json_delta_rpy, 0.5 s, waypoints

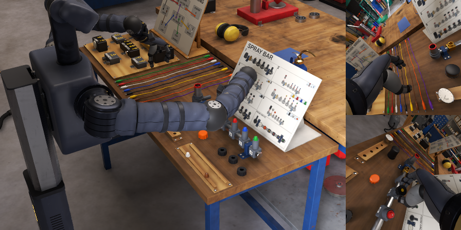R 615 -11 961, 0 0 -100, -8 100 0, 27, tips 15 24 124, 24 67 125, 6 66 125, -10 43 56, -22 42 51. L 496 328 1062, 0 0 -100, -98 -18 0, 60, tips 15 -9 124, 24 -84 125, 6 -85 126, -10 -40 66, -21 -39 60. Base. Camera -232 -1348 1985, 35 76 -55, 89 -45 -5

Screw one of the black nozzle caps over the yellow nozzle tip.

{"right": {"position": {"x": 0.4, "y": -0.6, "z": -7.1}, "grip": 0.13, "thumb": {"thumb_x": 0.1, "thumb_y": 7.9, "thumb_z": -1.8}, "index": {"index_x": 0.2, "index_y": -2.5, "index_z": -1.4}, "middle": {"middle_x": 0.0, "middle_y": -5.4, "middle_z": -1.7}, "ring": {"ring_x": -0.2, "ring_y": -0.6, "ring_z": 0.4}, "little": {"little_x": 0.3, "little_y": 0.0, "little_z": -0.1}}, "left": {"position": {"x": -0.1, "y": -0.4, "z": 0.3}, "thumb": {"thumb_x": 0.1, "thumb_y": -0.1, "thumb_z": 0.0}, "index": {"index_x": 0.0, "index_y": -0.2, "index_z": 0.0}, "middle": {"middle_x": 0.0, "middle_y": -0.1, "middle_z": 0.0}, "ring": {"ring_x": 0.0, "ring_y": 0.0, "ring_z": -0.1}, "little": {"little_x": -0.5, "little_y": 0.2, "little_z": -0.5}}, "base": {"forward": 0.4, "left": 0.0, "turn_left": 0.0}}
